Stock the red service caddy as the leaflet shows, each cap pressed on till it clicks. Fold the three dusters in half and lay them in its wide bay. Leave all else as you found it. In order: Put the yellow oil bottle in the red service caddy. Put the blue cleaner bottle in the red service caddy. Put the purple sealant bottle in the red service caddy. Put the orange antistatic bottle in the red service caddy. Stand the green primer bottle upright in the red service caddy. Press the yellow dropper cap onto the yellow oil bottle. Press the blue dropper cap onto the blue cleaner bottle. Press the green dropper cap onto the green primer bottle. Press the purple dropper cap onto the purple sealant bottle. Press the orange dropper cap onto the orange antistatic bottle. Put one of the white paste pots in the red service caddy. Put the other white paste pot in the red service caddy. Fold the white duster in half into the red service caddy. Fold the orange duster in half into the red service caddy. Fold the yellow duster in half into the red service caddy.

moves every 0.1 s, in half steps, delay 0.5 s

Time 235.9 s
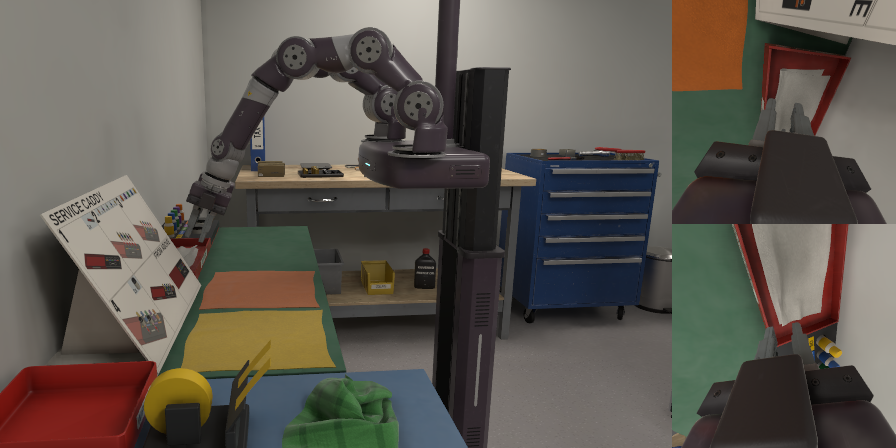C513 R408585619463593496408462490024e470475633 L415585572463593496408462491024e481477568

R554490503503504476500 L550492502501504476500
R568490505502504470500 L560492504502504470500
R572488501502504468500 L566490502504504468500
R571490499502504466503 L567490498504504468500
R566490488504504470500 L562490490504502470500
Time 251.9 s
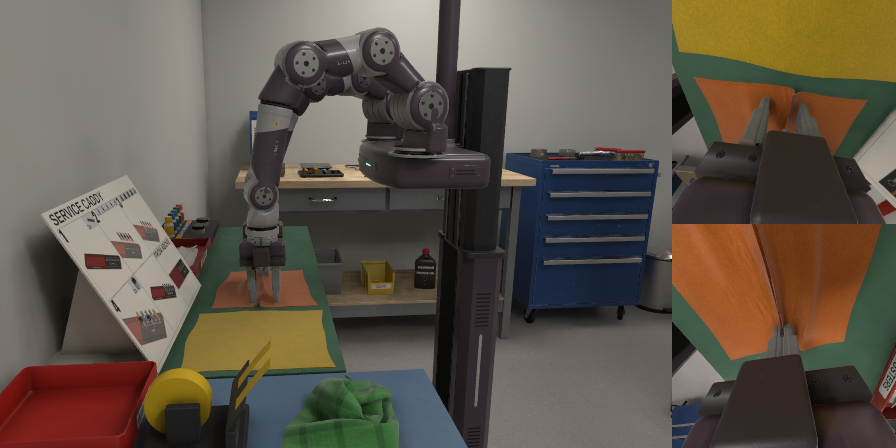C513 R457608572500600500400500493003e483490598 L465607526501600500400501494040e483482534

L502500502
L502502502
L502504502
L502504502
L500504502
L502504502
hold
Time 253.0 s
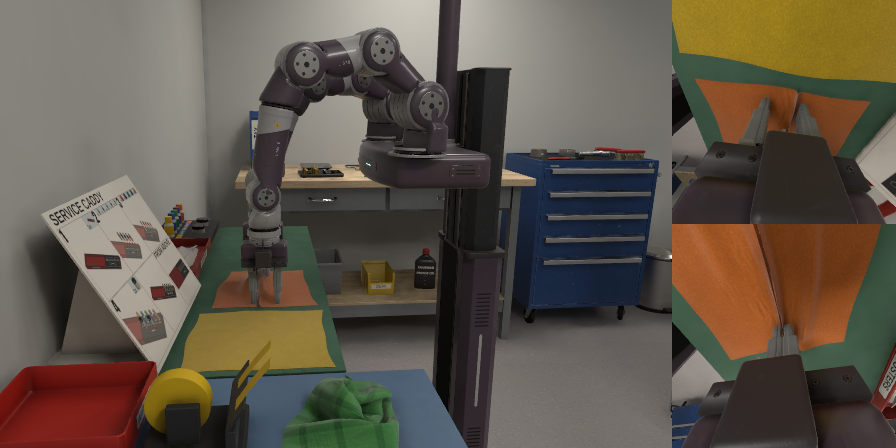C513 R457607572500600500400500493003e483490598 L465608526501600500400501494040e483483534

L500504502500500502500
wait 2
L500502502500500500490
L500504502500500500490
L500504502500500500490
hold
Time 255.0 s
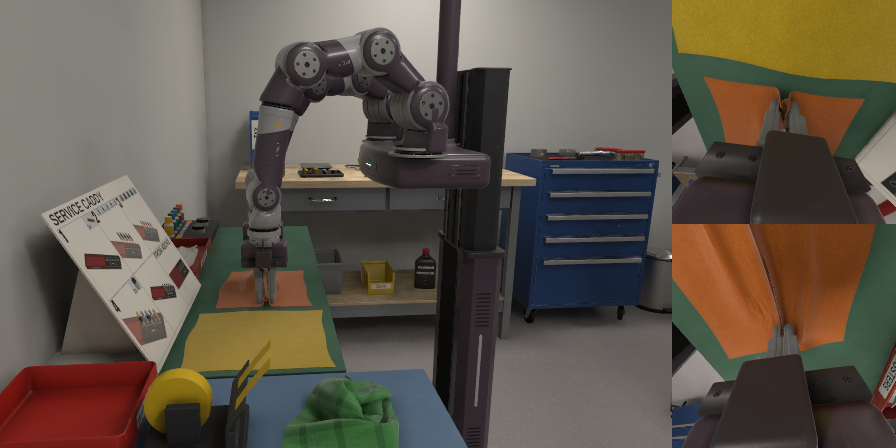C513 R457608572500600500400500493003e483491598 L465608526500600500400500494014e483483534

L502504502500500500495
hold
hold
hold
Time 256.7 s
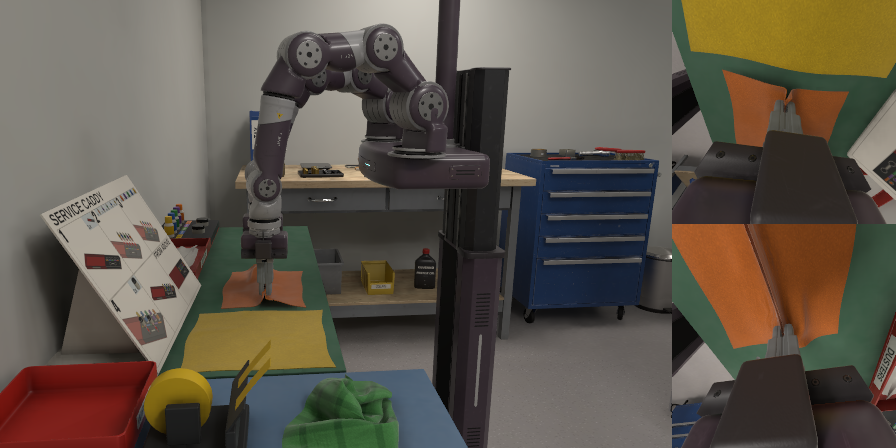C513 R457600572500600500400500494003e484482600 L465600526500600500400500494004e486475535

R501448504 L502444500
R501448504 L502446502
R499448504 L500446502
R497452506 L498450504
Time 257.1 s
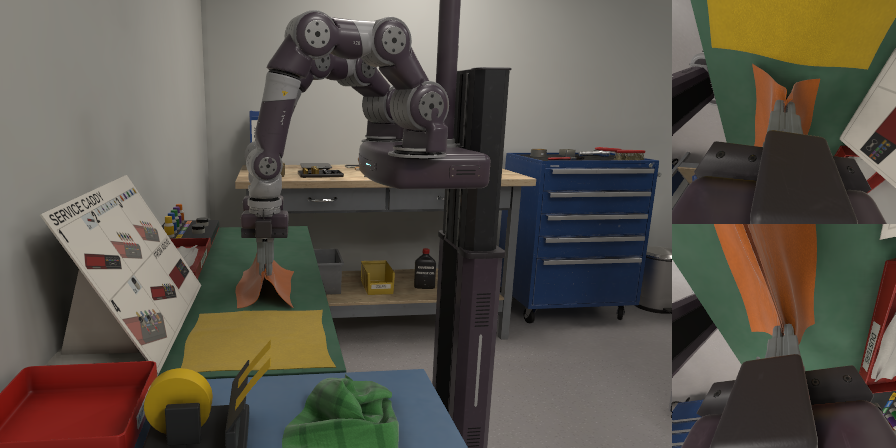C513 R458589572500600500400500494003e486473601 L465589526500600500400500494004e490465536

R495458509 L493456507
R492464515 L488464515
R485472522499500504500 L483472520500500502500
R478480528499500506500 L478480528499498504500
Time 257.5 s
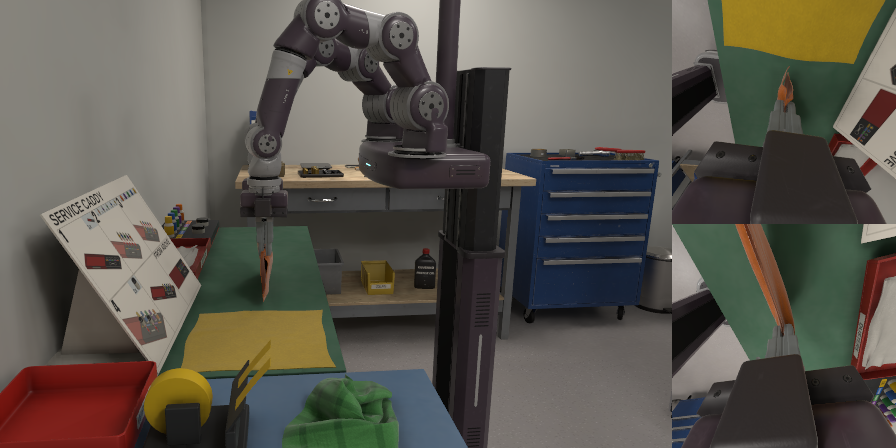C513 R458578572500600500400500494003e489466604 L465578527500600500400500494004e495457538

R474488533501500506500 L472488533499498506500
R471494539501500506500 L465494536499500506500
R467498540499500506500 L465496538499500506500
R467498540499498506500 L465498540499498508500
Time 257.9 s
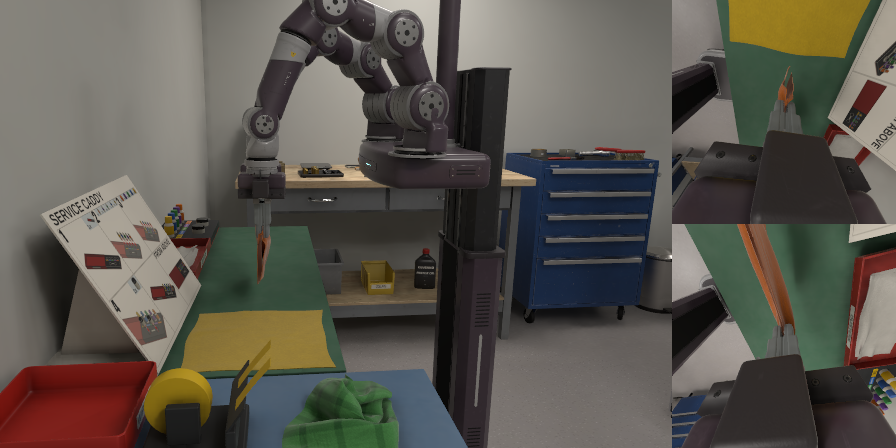C513 R456570574500600500400500494003e490460607 L463570528500600500400500494004e497452541

R466500542501498506500 L464498542499498508500
R468500542501500506500 L464500542499500506500
R466500542501500506500 L464500542499500506500
R467498540501500508500 L463498540499498506500
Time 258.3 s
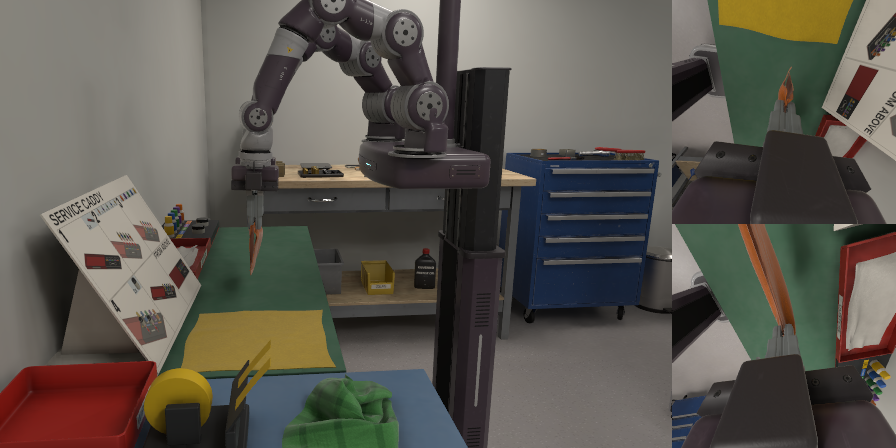C513 R450568580496600499400496493003e488459612 L457568535496600500400496494003e496452545

R466498542499500508500 L463498540501498506500
R467500540499500506500 L463498540501500508500
R467498540501500506500 L465500540499500508500
R467498540501500506500 L465500540499498506500
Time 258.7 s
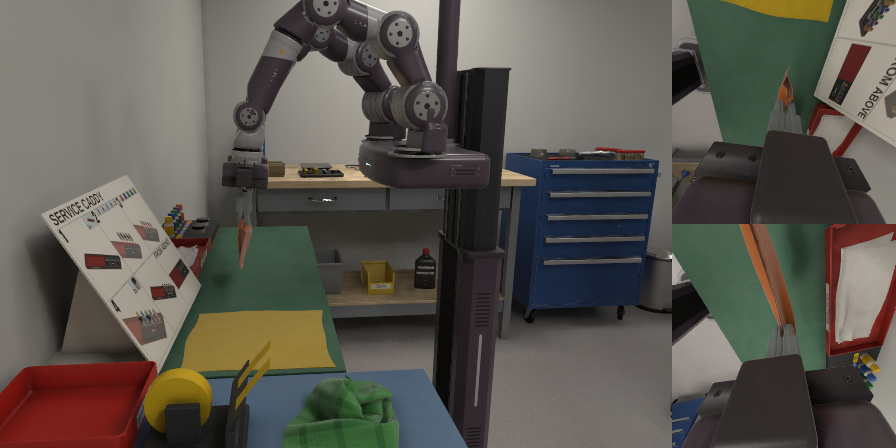C513 R443568588492600499401492493003e485458616 L449568543492600499401492493003e493454550

R466498542499498508500 L465498540499498506500
R466500542499498508500 L465498540499500508500
R467500540501500506500 L465498540499500508500
R467498540501500506500 L465500540499498506500
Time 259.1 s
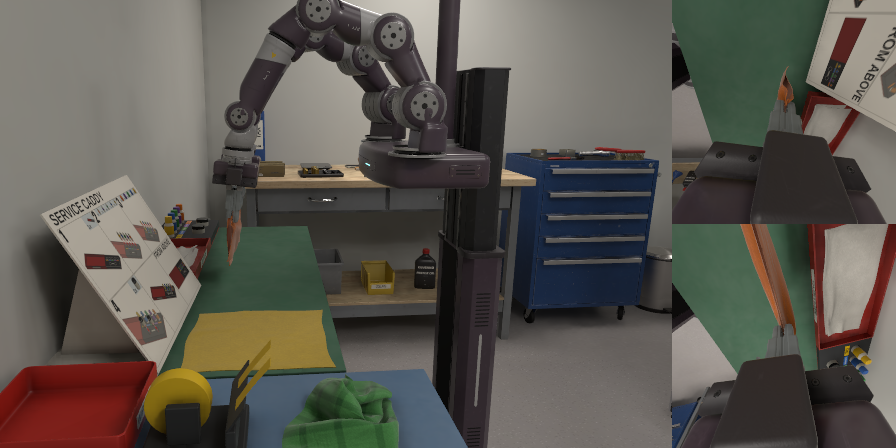C513 R435569597488599498401488493003e482458621 L442568551488599499401488492003e491456555

R467498540501500506500 L463498540501498506500
R467498540501500506500 L465498538501500508500
R465500538501500508500 L463498536499500508500
R463500534499500508500 L462500531499498506500
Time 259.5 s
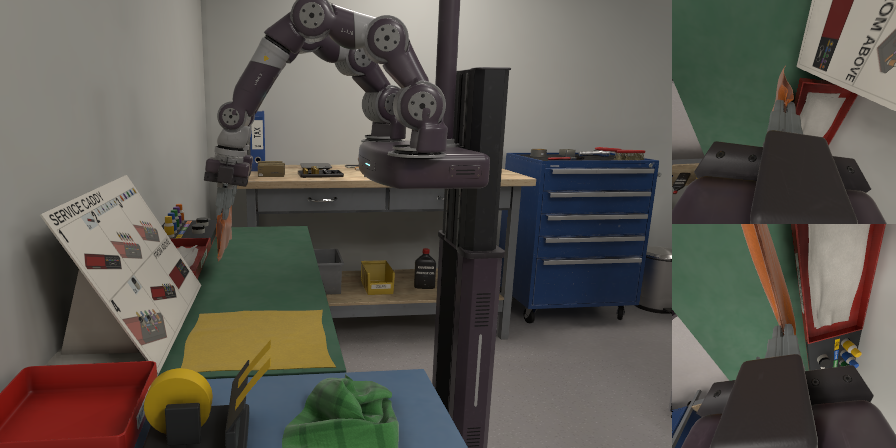C513 R428569605484599498402483492003e479459626 L434568559484599498402484492003e488458560

R460500527499498508500 L458500527499498508500
R457500521501500508500 L457502519499500510500
R454502512500500512500 L454502512498500512500
R453502506500500514500 L451502504498500514500
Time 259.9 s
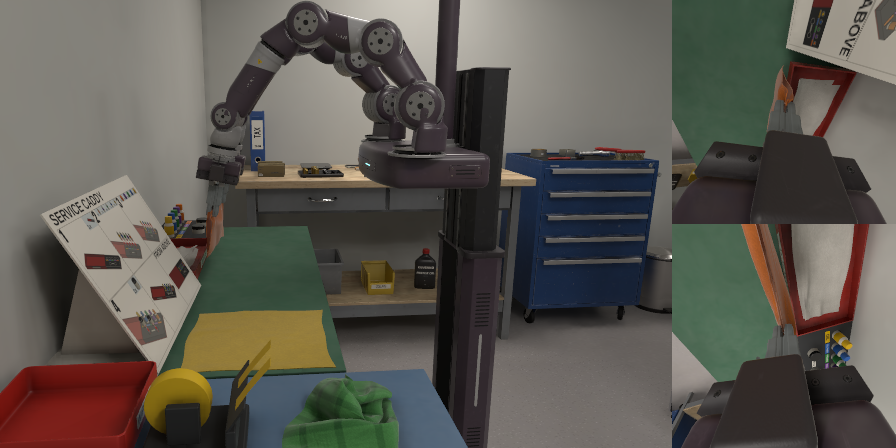C513 R420569613480598498402480491003e476460631 L427569567480598499403480491003e486461564

R450502500498500514500 L448502497498500514500
R448504495498500514500 L448504495498500514500
R446504495500500514500 L448504493498500514500
R448502495500500514500 L446504493498500514500
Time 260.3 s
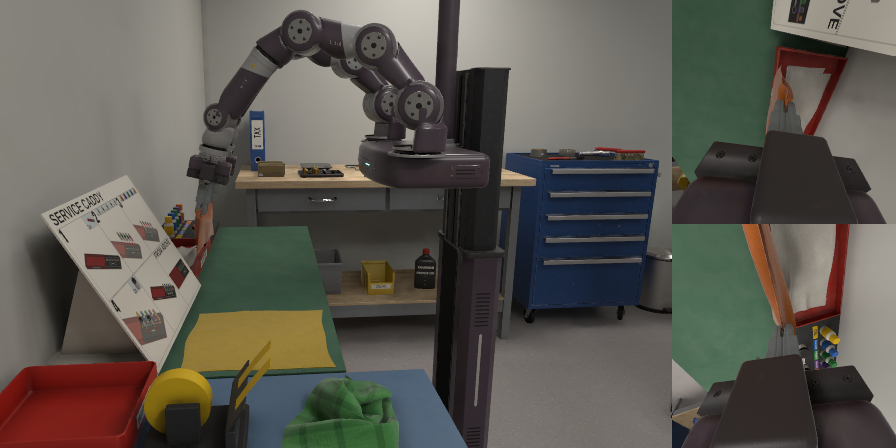C513 R412569618475597497404475491003e473463634 L418569572475597498404475490003e482466567

R448502493498500514500 L447504491498500514500
R446502493498500516500 L447504491498500516500
R448504495498502514500 L448504493498500516500
R446502495500502514500 L446502493498500514500
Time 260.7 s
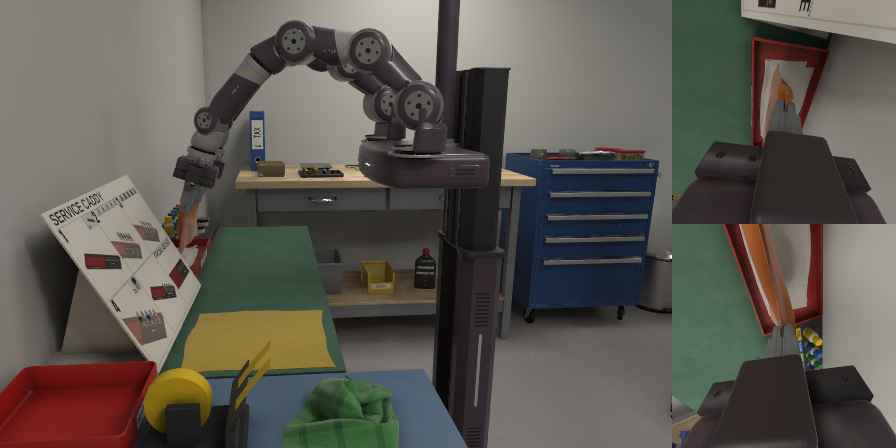C513 R401570618466594496406466491003e469469634 L407570572466594497406466491003e479471567

R446502495500500514500 L447502491498498514500
R450502494498500514500 L451504492498498514500
R462502495498500512500 L463502493498500512500
R478500497499500508500 L476500495499500508500
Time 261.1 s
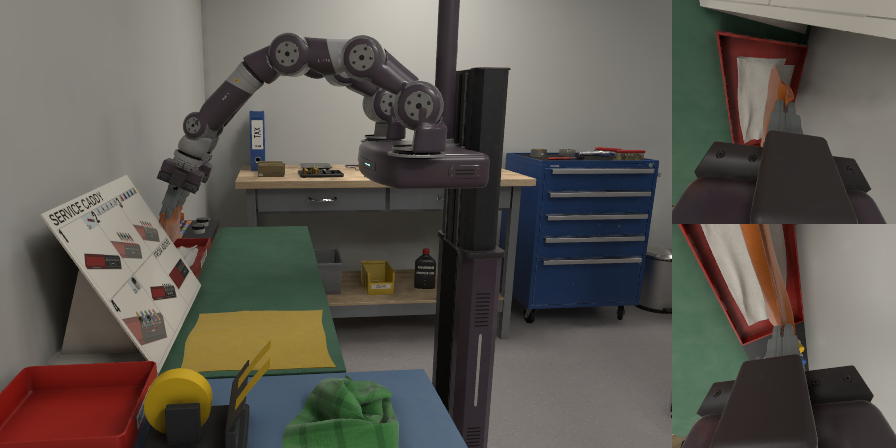C513 R389571617458590495410457491003e466475634 L395571571457590496410457491003e476478567

R490498499 L490498497
hold
hold
hold
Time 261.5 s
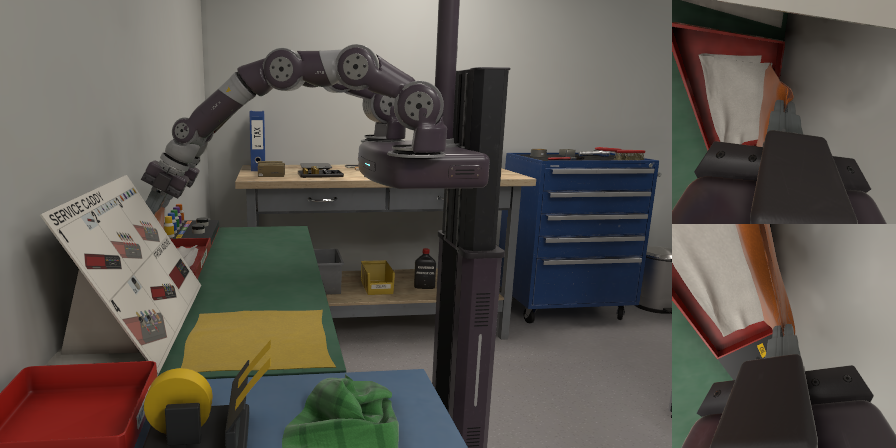C513 R378573616450587495414450492003e463483633 L384573570450586495414450491003e473486566

hold
hold
hold
hold
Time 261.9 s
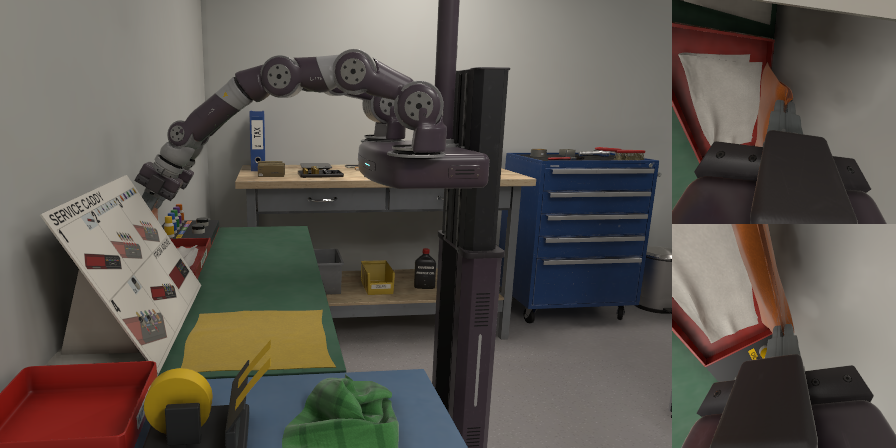C513 R376573616448585494415448492003e463484634 L382573570448585495415448491003e472487566

hold
hold
hold
hold
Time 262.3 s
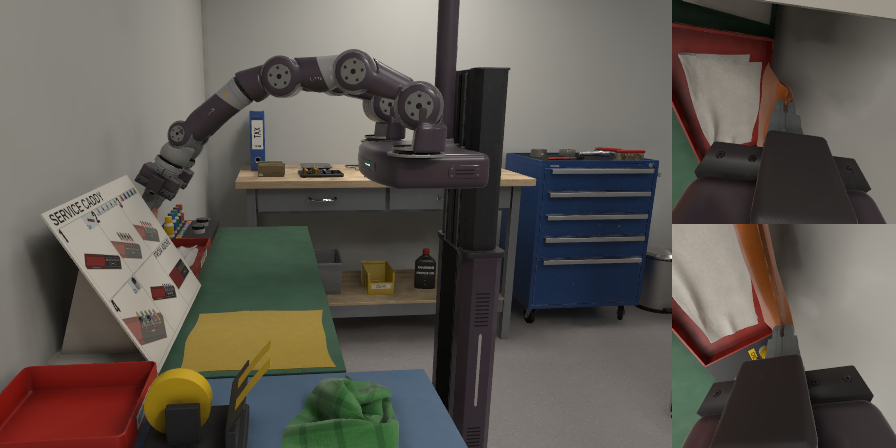C513 R376573616448585494415448492003e463484634 L382573570448585495415448491003e472488566

hold
hold
hold
hold
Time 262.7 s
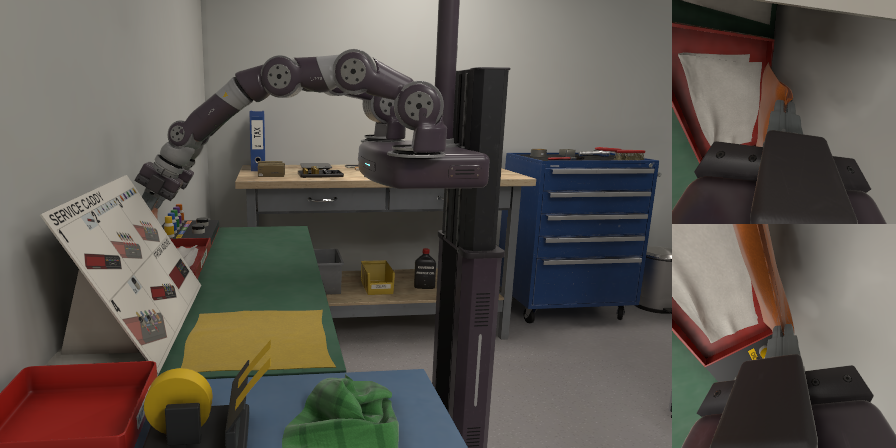C513 R376573616448585494415448492003e463484634 L382573570448585495415448491003e472488566

hold
hold
hold
hold
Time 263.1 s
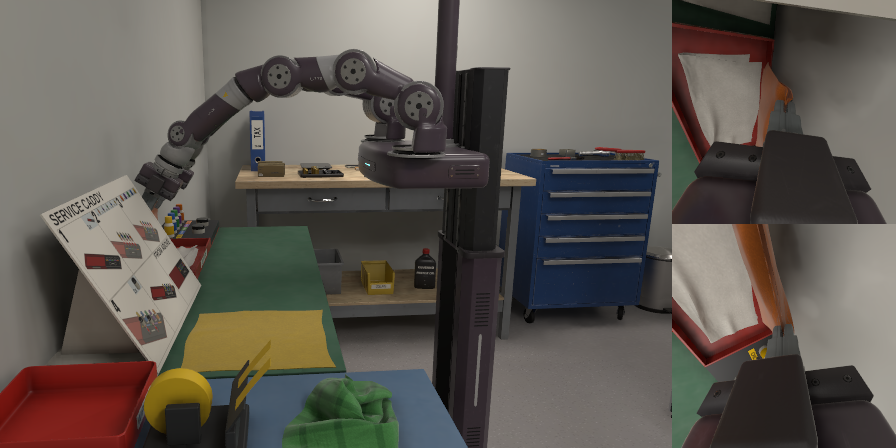C513 R376573616448585494415448492003e463484634 L382573570448585495415448491003e472488566

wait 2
R500502498502502502500 L501504496
R497508496 L497510496498500502500
R493516495502500502500 L495518493
R491520495 L495522495
R495524495 L497526496
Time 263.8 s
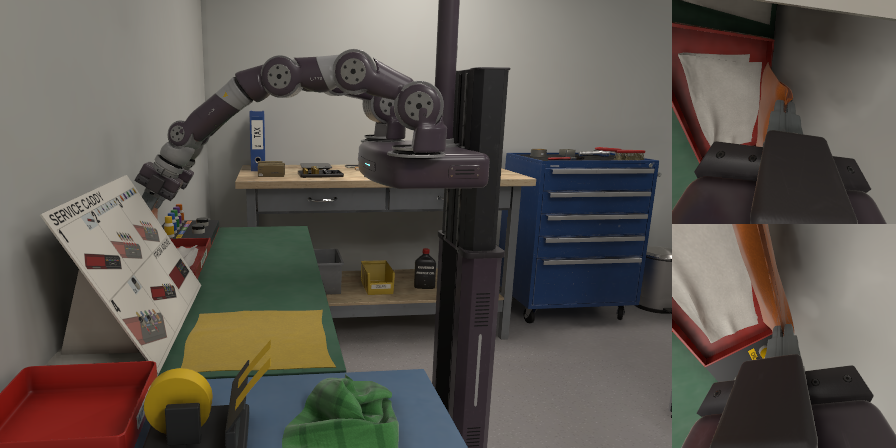C513 R376573616448585494415448492003e463484634 L382573570448585495415448491003e472488566

R500524498 L499526496
R510522499 L506526499
R516518500 L512520500
R524512501 L520518501
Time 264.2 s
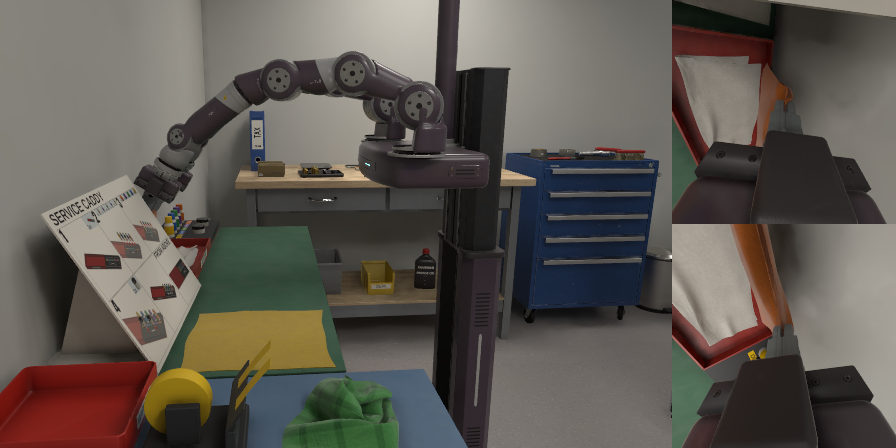C513 R375575615447585495416447492003e462489633 L381575569447585495416447492003e471492566

R530512502500500498500 L526514501
R532512504501500496500 L528512502500500498500
R530512504501500496500 L528512502501500496500
R526514503501500496500 L526514501499500496500
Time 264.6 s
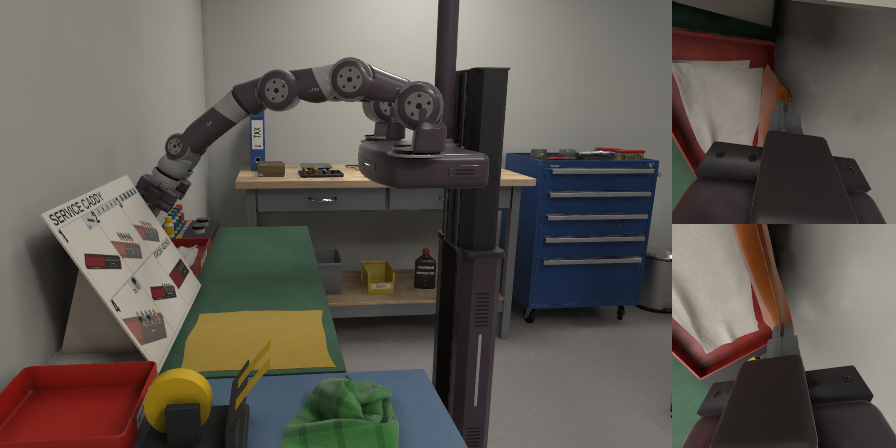C513 R375581615447585495416447492003e461492632 L380581569447585495415447492003e471495566

R526518503501500496500 L526514501499500496500
R526518503501500496500 L526516503501498496500
R526516503502500496500 L526516503501498496500
R526516503502502496500 L526518501501500496500
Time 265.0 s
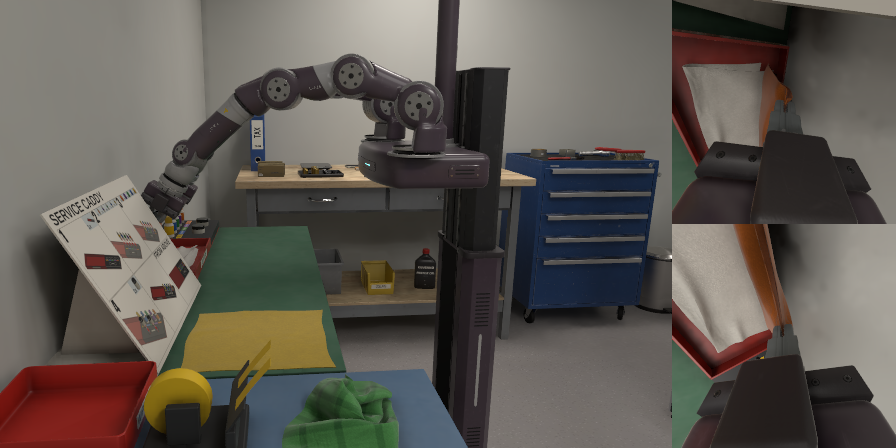C513 R380584615448586495415448492003e462490632 L385584569448585495415448492003e472494566

R526518503501500496500 L526518501501500496500
R528520502501500494500 L526518501501500494500
R526518503 L526516503
R524518503501500496500 L524518501499500494500
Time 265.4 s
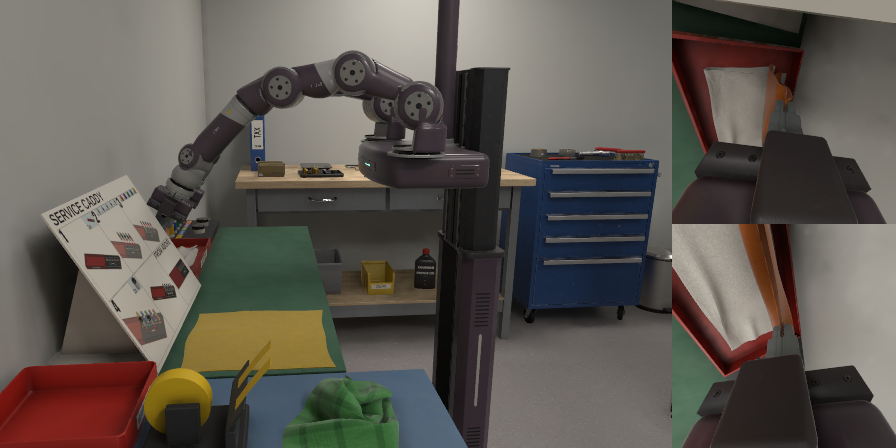C513 R385588616451587495413451491003e463490632 L390588570451587495414450491003e473494567

R524520503501500494500 L524520501499500494500
R524520503501500492500 L524522501501500494500
R524520503501500494500 L522520503501500494500
R524522503501500494500 L522520501501500494500
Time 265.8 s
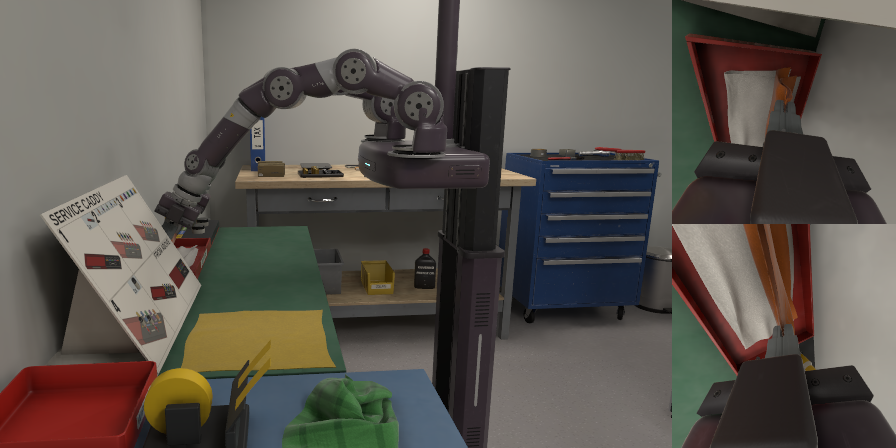C513 R390592616454589496412454491003e464490632 L395592570454589495412454491003e473494567

R524522503501500494500 L522520503501500494500
R522522503 L524522501501500494500
R520520503501500496500 L520520501
R516516502 L516516500500500498500
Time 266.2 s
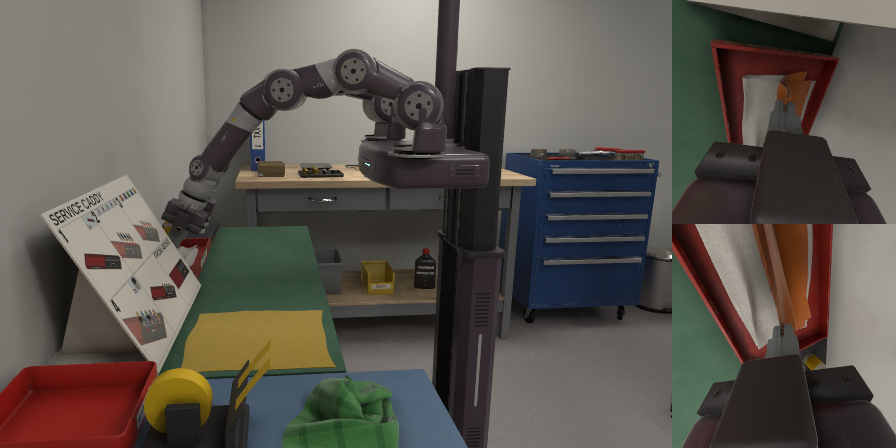C513 R394596617458591496410458491003e463492632 L399597570457590495410457491003e473495567

R512510502 L510510501
L508504501
hold
hold
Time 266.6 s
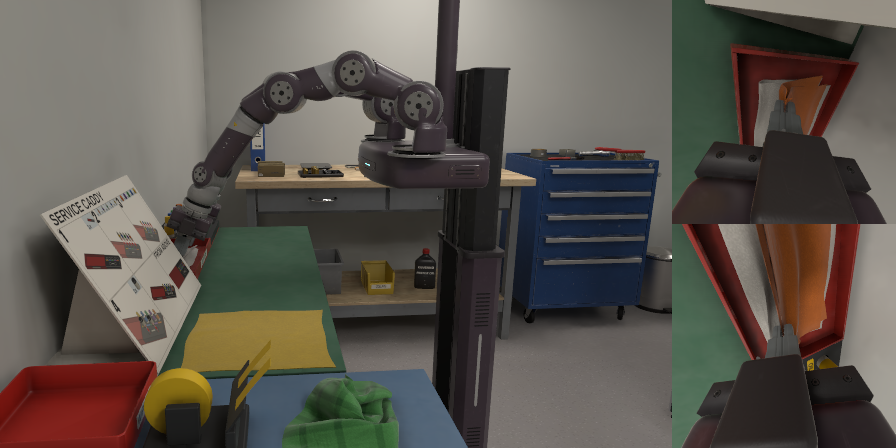C513 R398601617461592496408461491003e463494631 L404601571461592496408461491003e473497568

hold
hold
hold
hold
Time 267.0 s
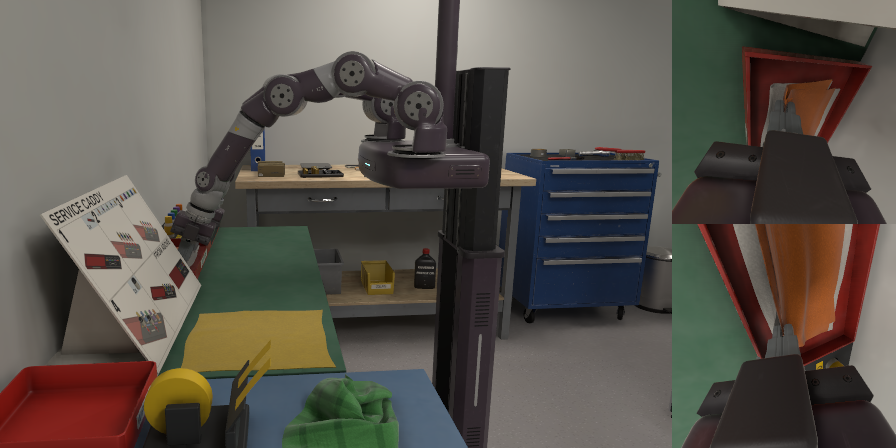C513 R400603617462592496408462491003e463495631 L405603571462592496408462491004e474498568

R504498499
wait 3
R504496501500502500510 L502498498500500500509
R504494501500500500521 L502496498500500500520
R504494499 L504494501
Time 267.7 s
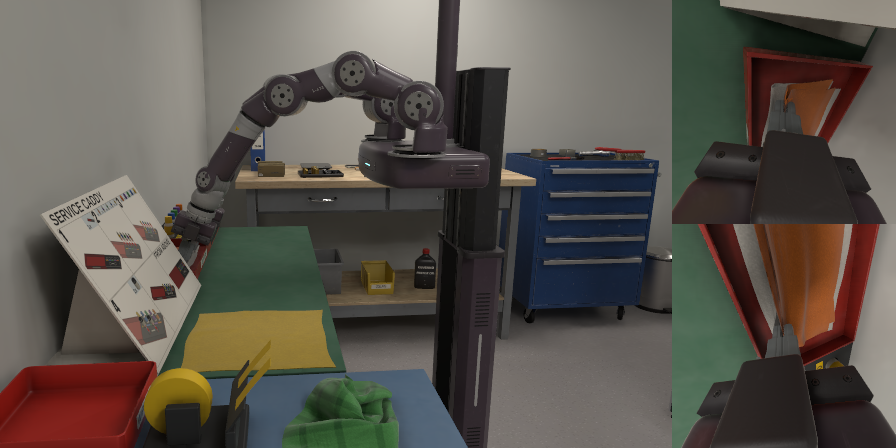C513 R400603617462592496408462491003e464495631 L405603571462592496408462491004e474498568

R504492499 L504492501
R506488501 L506488501
R508484501 L508484501
R512480502 L510478501
R514474500 L514474502
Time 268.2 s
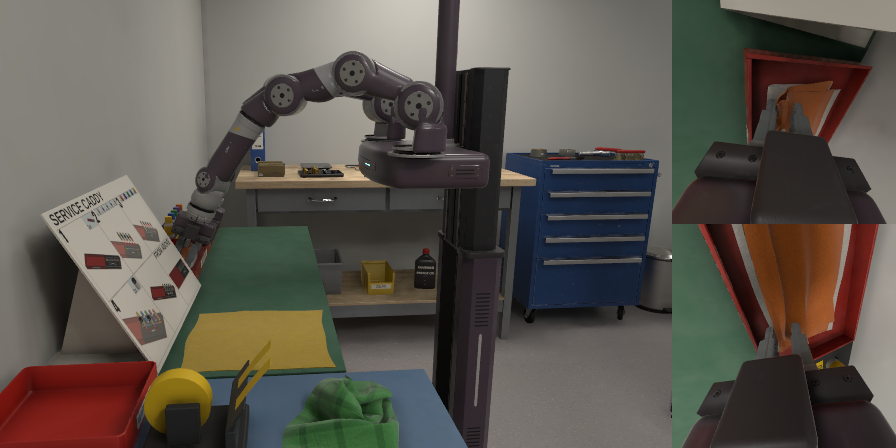C513 R400603617462592496408462491024e464494631 L405603571462592496408462491024e474497568

R516466500 L516466502
R518460500 L518460502
R522454503 L522452503
R526448503 L524448503
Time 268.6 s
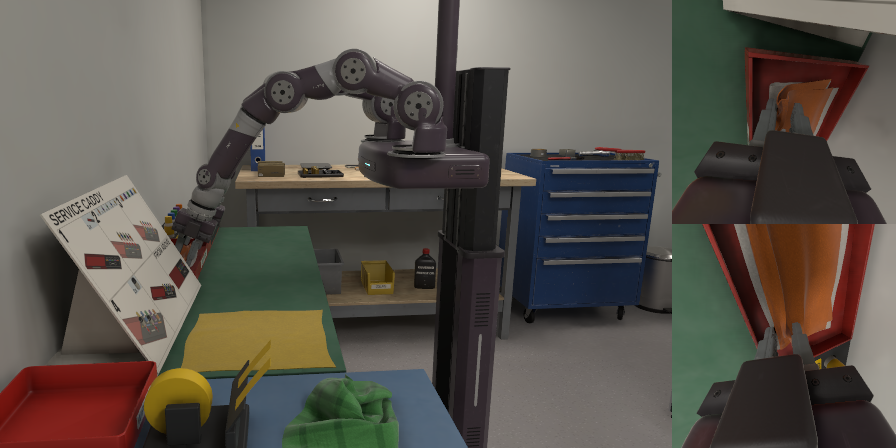C513 R401601617462592496408462491024e464491631 L406601571462592496408462491024e474494568

R526448503 L524448503
R522454501 L520454503
R514474500 L512472502
hold
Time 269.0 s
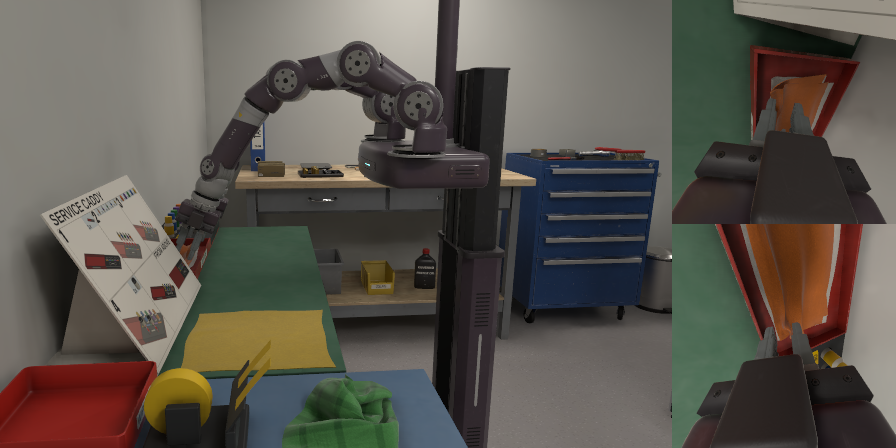C513 R404594617462592496408462491024e467483632 L409594571462592496408461491024e477486568

hold
hold
hold
R504496501
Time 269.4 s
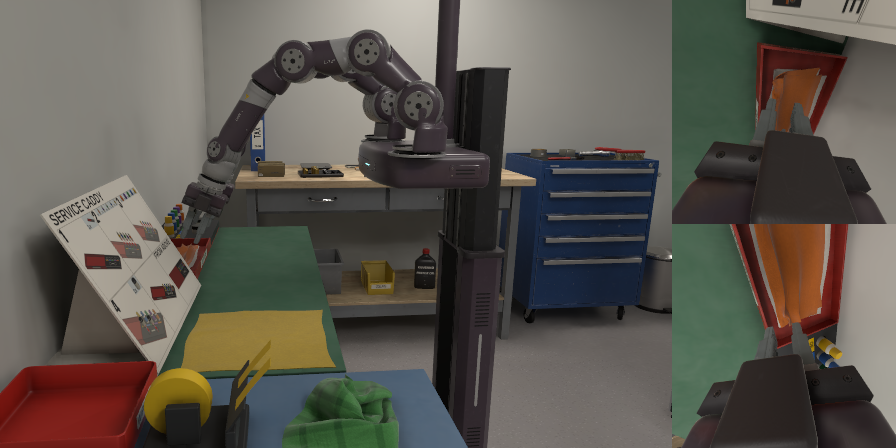C513 R408584618462592496408462491024e471474632 L413584572462592496408461491024e480477568

L506498499
hold
L504498499
hold
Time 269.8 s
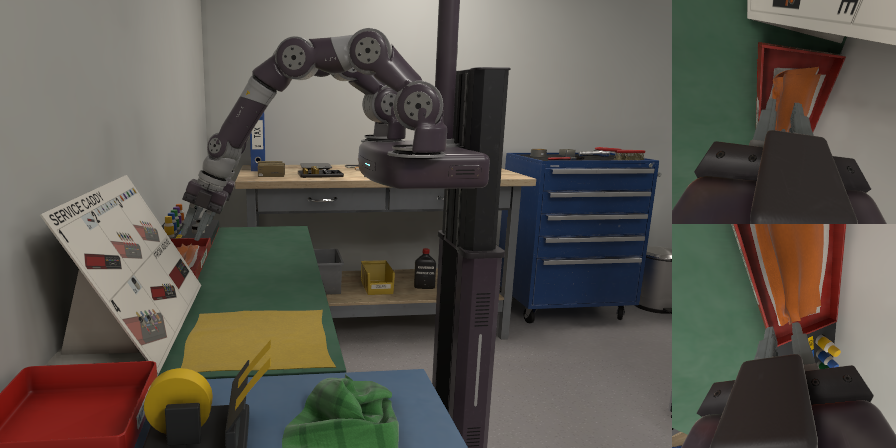C513 R408584618462592496408462491024e471474632 L413584572462592496408462491024e480477568

hold
R521498497501500496505 L519496496501498496506
R539496493501500492516 L537494491499498492516
R560492487502500488500 L558492487500500488500
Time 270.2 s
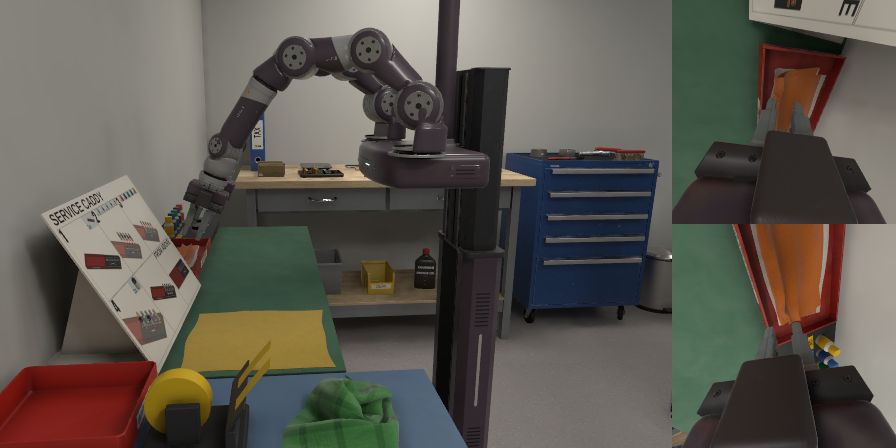C513 R408584618462592496408462491024e471474632 L413584572462592496408462491024e481477568

R573492483502500486510 L573492483502500484511
R577494480500500484500 L577494480502498482500
R577496478500500482510 L575496477500500482509
R570498473500500482500 L568498474500500482500
R563502466500498482500 L563502468502500482500
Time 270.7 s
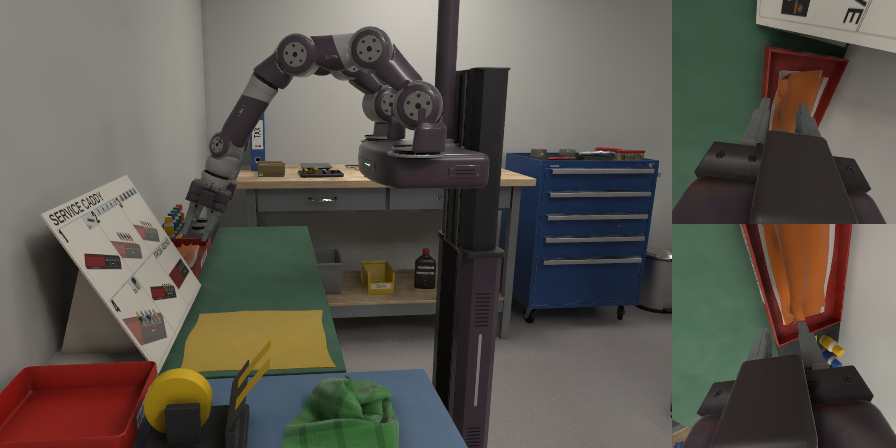C513 R413583617466594497407465491040e472471631 L418583570466594495407465490040e482474567

R558506459502498486500 L556506459502498484500
R552510452501500490500 L550508452502500488500
R545514445501500492500 L543512447501500492500
R538516440501500492500 L538516440501500492500
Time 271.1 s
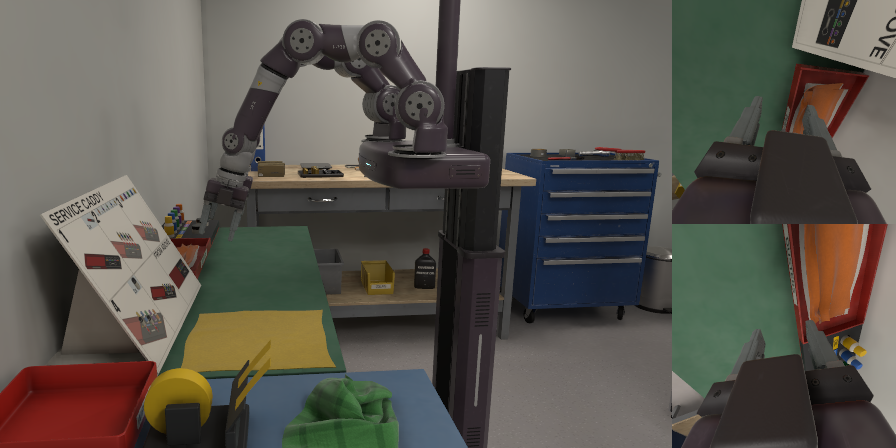C513 R428582613476597497403476491060e476466627 L433582566477597496403476490059e485467564

R532518438501500492500 L532518438501500492500
R530520435501500492500 L530518435501500492500
R531520433499500492500 L531520433499500492500
R530518435499500492500 L532520436499500492500
